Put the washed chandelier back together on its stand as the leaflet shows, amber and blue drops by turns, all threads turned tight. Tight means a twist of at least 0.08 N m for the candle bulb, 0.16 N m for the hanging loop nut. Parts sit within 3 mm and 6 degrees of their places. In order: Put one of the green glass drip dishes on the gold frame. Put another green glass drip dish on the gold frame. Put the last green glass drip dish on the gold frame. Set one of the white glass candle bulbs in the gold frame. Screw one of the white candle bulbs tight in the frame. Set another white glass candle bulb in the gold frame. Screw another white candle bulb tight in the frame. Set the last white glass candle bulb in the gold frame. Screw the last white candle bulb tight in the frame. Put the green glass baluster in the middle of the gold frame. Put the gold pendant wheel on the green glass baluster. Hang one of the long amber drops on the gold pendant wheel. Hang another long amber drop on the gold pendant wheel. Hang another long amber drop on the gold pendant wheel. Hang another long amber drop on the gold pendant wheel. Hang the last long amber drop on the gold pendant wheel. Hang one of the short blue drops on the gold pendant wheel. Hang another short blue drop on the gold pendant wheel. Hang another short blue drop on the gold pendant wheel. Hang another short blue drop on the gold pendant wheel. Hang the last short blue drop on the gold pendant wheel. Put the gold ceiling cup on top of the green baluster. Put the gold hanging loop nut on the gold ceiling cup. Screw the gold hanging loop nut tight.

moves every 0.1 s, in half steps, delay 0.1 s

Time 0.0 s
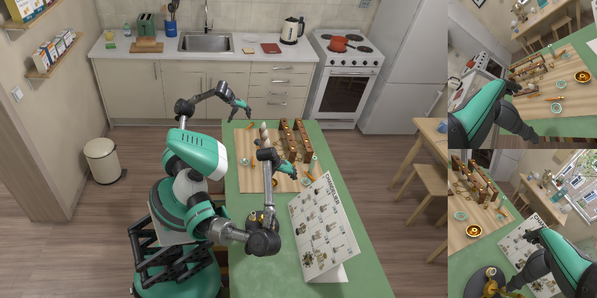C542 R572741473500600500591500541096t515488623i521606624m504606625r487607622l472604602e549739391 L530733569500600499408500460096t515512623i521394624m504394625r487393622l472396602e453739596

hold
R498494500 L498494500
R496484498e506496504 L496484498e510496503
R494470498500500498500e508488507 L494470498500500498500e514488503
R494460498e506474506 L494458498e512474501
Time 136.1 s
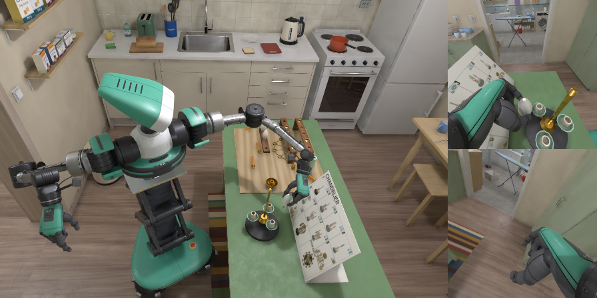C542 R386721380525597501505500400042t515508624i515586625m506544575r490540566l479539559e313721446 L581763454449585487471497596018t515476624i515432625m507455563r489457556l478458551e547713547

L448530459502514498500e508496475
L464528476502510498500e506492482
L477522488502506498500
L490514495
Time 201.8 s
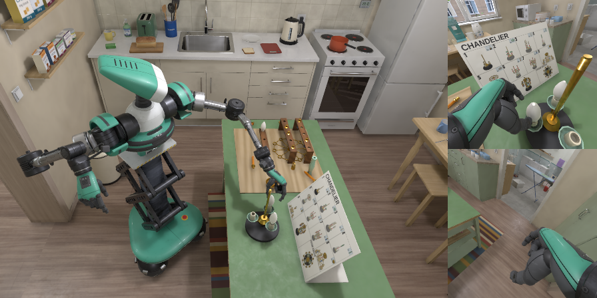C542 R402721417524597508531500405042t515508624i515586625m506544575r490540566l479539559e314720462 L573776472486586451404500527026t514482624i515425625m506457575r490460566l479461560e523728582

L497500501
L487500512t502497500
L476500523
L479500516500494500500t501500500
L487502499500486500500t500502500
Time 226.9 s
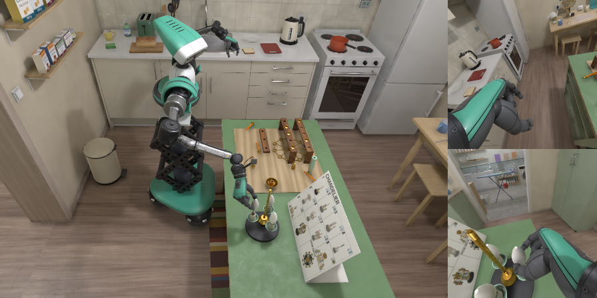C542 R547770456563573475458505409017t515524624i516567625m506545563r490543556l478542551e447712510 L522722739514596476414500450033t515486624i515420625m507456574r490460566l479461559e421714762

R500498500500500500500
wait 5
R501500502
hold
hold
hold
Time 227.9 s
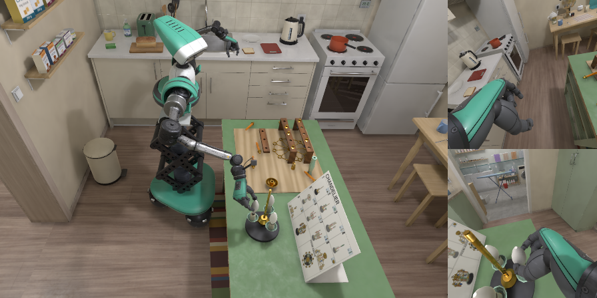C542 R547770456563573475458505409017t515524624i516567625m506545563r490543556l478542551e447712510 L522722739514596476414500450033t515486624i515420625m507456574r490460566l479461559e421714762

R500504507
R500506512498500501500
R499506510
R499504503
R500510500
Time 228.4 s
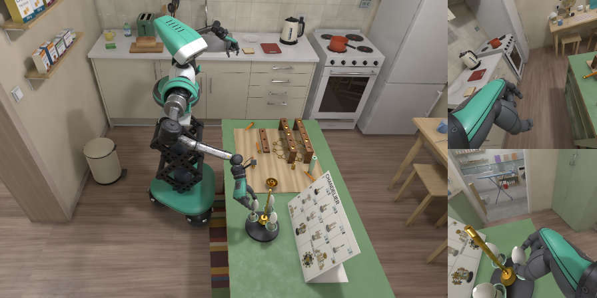C542 R547771458563573474458504409017t515524624i516567625m506545563r490543556l478542551e448712510 L522722739514596476414500450033t515486624i515420625m507456574r490460566l479461559e421714762

R500516500
R500520500
R500520500
R500512500500506500500
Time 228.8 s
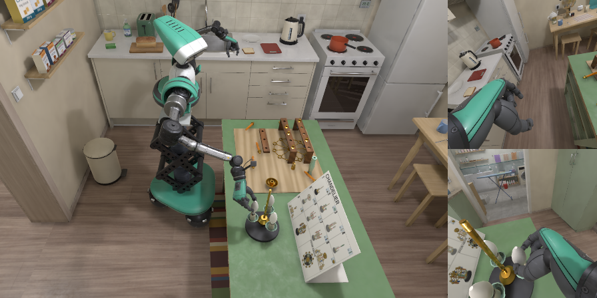C542 R547775457563573474458504409017t515524624i516567625m506545563r490543556l478542551e449713510 L522722739514596476414500450033t515486624i515420625m507456574r490460566l479461559e421714762

R499504503500512500500
R503502505500522500500
R503502505498528501500
R503500505500532500500
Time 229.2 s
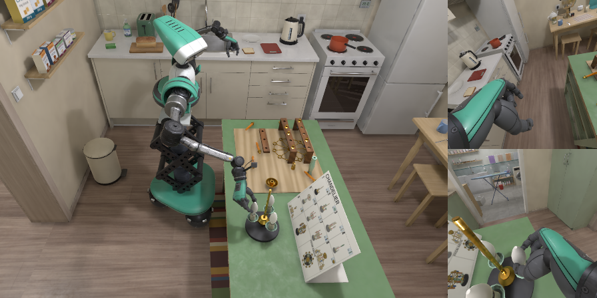C542 R547776457560573468449504414017t516524624i516568625m506545563r490543556l478542551e453715510 L522722739514596476414500450033t515486624i515420625m507456574r490460566l479461559e421714762

R503502505500536500500
R503502505500536500500
R503502505500536500500
R503500505500536500500
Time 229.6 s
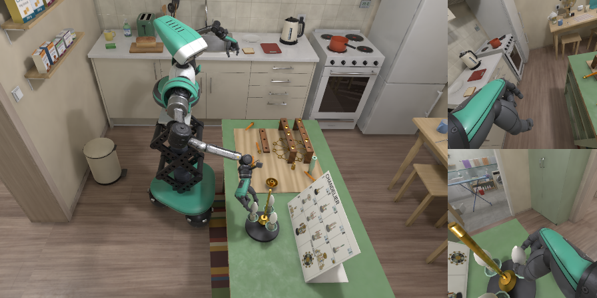C542 R547776458551573454430504429017t516524624i516568625m506545563r490543556l478542551e462718511 L522722740514596476414500450033t515486624i515420625m507456574r490460566l479461559e421714762

R503500505501536502500e556512513
R503500505501536502500
R503500505500532500500
R503502505500524500500
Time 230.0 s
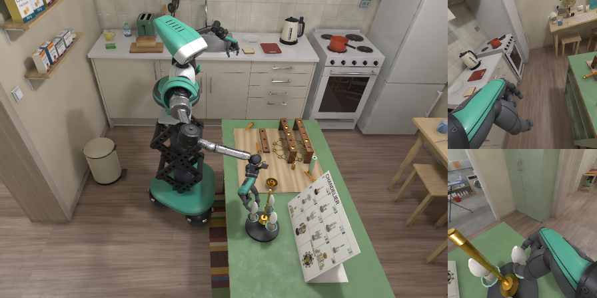C542 R547776458537574444414504448017t516524624i516568625m506545563r490543556l478542551e472721514 L522722739514596476414500450033t515486624i515420625m507456574r490460566l479461559e421714762

R500502504500518500500
hold
hold
hold
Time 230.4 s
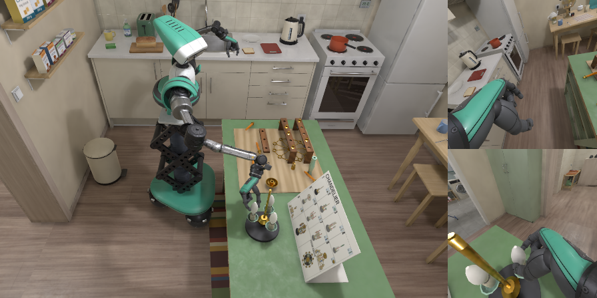C542 R547776458531573440409504458017t517524624i516568625m506545563r490543556l478542551e475722515 L522722739514596476414500449033t515486624i515420625m507456574r490460566l479461559e421714762

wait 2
Rt500509498i501491498
Rt500501500i500499500
Rt500499500i500501500
Rt500498500i500502500
Rt499498500i500502500
Rt499497500i500502500
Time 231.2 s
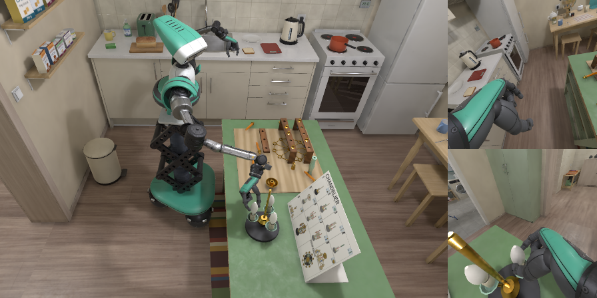C542 R547776459531574440410504458022t517521624i516571625m506545563r490543556l478542551e475722515 L522722740514596476414500450033t515486624i515420625m507456574r490460566l479461559e421714762

Rt500497500i500503500
Rt499498500i500504500m500499505r500499504l500499501
Rm500499506l500498505
Ri499502500m500500506r500497504l500498504
R498498501500496500500t499499500m500500506r500499505l501499506
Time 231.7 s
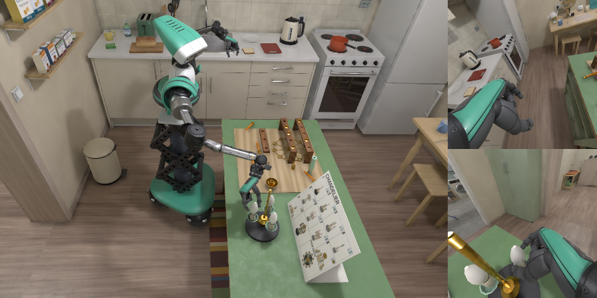C542 R547776459531574440410504457025t516519624i516575625m506544568r490541560l478540554e475722515 L522722739514596476414500450033t515486624i515420625m507456574r490460566l479461559e421714762

R495500503500490500500m500500505r500499505
R491500505501482502500l501500504
R487502510501474502500m500500502
R485502514499468503500r500500501
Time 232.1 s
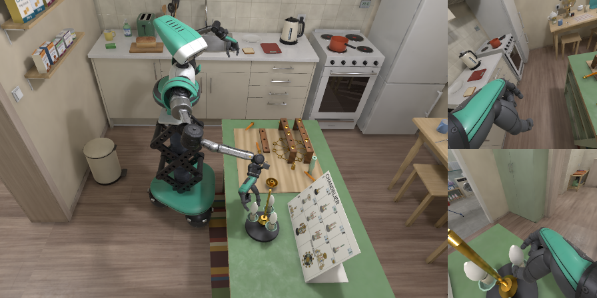C542 R546776460538574444415503447026t516518624i515575625m506544573r490540565l479539559e469720513 L522722739514596476414500450033t515486624i515420625m507456574r490460566l479461559e421714762

R483502515499466503500r500500501
R487500513499470503500
R491500508501478502500
R488500495501486502500
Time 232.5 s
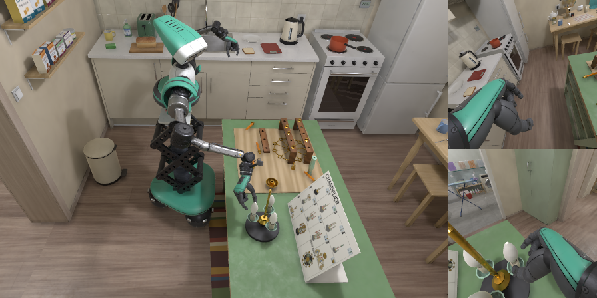C542 R544777463546574452426502432026t516518624i515575625m506544574r490540566l479539559e461718511 L522722739514596476414500450033t515486624i515420625m507456574r490460566l479461559e421714762

R479500473
R490500464500498500500
R518500475
R538500482
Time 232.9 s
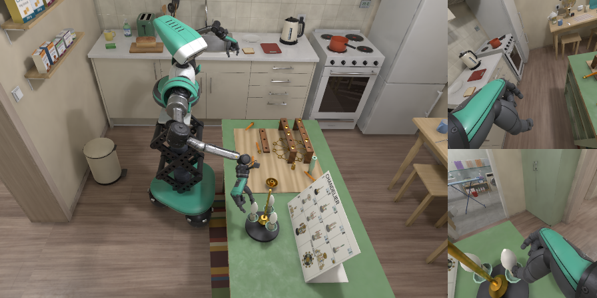C542 R543777458548575454430502429027t514517624i515575625m506544574r490540566l479539559e458717511 L522722739514596476414500450033t515486624i515420625m507456574r490460566l479461559e421714762

R535500468t501501500
R538500478t502502500
R551500516t502504500
R542498540t501503500
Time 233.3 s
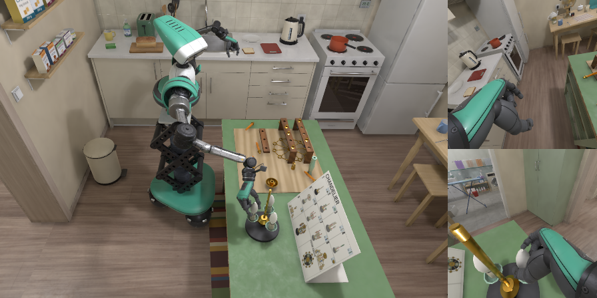C542 R549777454547575454429501430027t515517624i515575625m506545573r490540566l479539559e464719512 L522722739514596476414500450033t515486624i515420625m507456574r490460566l479461559e421714762

R516500535t500501500
R484504521
R474504534t500499500
R464500526i500492499
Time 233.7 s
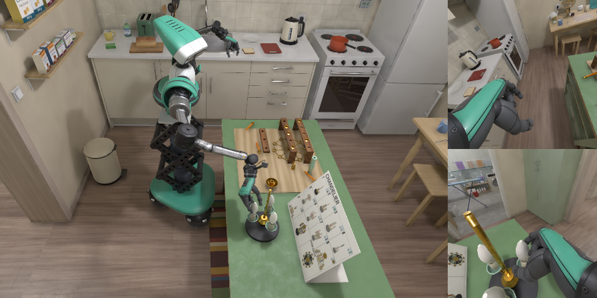C542 R549777461548574454429501429029t515519624i515582626m506544574r490540566l479539559e463719511 L523722739513596476414500450033t515486624i515420625m507456574r490460566l479461559e421714762

R446498490i500490499
R456498465i501491499
R497500472i500499500
R532502479i500502501
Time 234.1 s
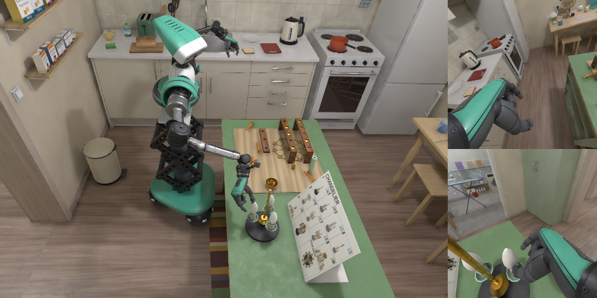C542 R543777458548574454430502429026t514517624i515572625m506544574r490540566l479539559e458717511 L522722740514596476414500449033t515486624i515420625m507456574r490460566l479461559e421714762

R535502468
R537500480t502502500i500502500
R552498518t501504500
R542498540
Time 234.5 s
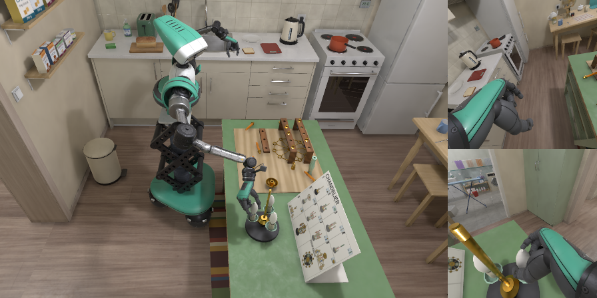C542 R549777455547575453429501430027t515518624i515575625m506546574r490540566l479539559e465720512 L522722739514596476414500450033t515486624i515420625m507456574r490460566l479461559e421714762

R515500533t500501500
R483506522m500498501
R474504534i500493500m500499500
R464500526i500492500
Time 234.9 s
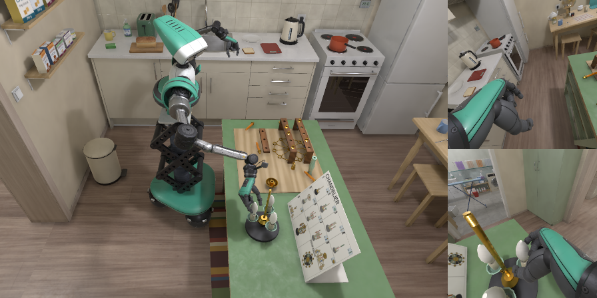C542 R549777461548574454429501429029t515519624i515582626m506543574r490540566l479539559e463719511 L523722739513596476414500450033t515486624i515420625m507456574r490460566l479461559e421714762

R446498490i500489500
R456500465i500491499m500501500
R499500470i500499500
R532502479i500503500
